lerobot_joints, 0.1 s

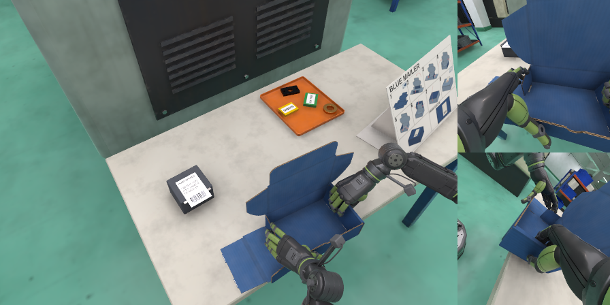R joints 56 37 -45 87 95 -77 -47, 506 -121 48, 2 16 -99, 10 98 16, 13, tips 16 36 123, 22 64 125, 4 64 124, -13 65 121, -28 63 109. L joints 31 23 -36 124 10 -87 82, 502 74 57, 31 -50 -81, -90 -42 -9, 96, tips 15 30 111, 26 -130 107, 4 -127 110, -12 -122 112, -28 -117 92. Torso joints 314. Base. Camera 223 414 989, 57 -29 -77, -52 -85 -6
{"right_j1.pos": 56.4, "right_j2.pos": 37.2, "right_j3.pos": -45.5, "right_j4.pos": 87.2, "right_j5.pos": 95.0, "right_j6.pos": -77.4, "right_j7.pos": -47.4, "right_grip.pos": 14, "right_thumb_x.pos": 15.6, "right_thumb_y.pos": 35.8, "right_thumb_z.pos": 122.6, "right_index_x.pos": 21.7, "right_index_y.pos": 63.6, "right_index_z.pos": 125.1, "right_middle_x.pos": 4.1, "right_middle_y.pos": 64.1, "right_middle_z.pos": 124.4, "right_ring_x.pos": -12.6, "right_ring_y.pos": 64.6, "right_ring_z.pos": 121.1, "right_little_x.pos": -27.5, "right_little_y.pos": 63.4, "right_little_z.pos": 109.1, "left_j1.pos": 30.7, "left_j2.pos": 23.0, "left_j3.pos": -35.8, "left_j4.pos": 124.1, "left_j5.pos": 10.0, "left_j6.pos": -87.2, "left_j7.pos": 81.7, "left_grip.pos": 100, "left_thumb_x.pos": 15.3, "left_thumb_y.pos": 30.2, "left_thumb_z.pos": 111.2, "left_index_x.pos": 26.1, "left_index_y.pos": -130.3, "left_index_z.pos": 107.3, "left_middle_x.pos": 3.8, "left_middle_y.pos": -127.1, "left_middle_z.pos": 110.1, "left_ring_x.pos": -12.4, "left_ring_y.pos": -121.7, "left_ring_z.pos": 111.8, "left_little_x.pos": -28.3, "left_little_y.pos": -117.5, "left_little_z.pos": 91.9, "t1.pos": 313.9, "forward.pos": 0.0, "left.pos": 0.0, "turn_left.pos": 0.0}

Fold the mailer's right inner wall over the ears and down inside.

{"right_j1.pos": 55.8, "right_j2.pos": 37.4, "right_j3.pos": -44.9, "right_j4.pos": 87.3, "right_j5.pos": 95.6, "right_j6.pos": -76.8, "right_j7.pos": -48.1, "right_grip.pos": 0, "right_thumb_x.pos": 18.6, "right_thumb_y.pos": 62.8, "right_thumb_z.pos": 110.1, "right_index_x.pos": 20.1, "right_index_y.pos": 43.5, "right_index_z.pos": 117.1, "right_middle_x.pos": 4.1, "right_middle_y.pos": 54.1, "right_middle_z.pos": 120.4, "right_ring_x.pos": -12.6, "right_ring_y.pos": 61.2, "right_ring_z.pos": 120.2, "right_little_x.pos": -27.6, "right_little_y.pos": 61.3, "right_little_z.pos": 108.5, "left_j1.pos": 30.7, "left_j2.pos": 22.8, "left_j3.pos": -35.5, "left_j4.pos": 123.1, "left_j5.pos": 11.5, "left_j6.pos": -87.6, "left_j7.pos": 81.6, "left_grip.pos": 99, "left_thumb_x.pos": 15.5, "left_thumb_y.pos": 29.7, "left_thumb_z.pos": 111.5, "left_index_x.pos": 21.1, "left_index_y.pos": -122.6, "left_index_z.pos": 112.1, "left_middle_x.pos": 4.1, "left_middle_y.pos": -127.1, "left_middle_z.pos": 109.6, "left_ring_x.pos": -12.4, "left_ring_y.pos": -121.7, "left_ring_z.pos": 111.7, "left_little_x.pos": -29.0, "left_little_y.pos": -118.5, "left_little_z.pos": 90.8, "t1.pos": 313.7, "forward.pos": 0.1, "left.pos": 0.0, "turn_left.pos": 0.0}
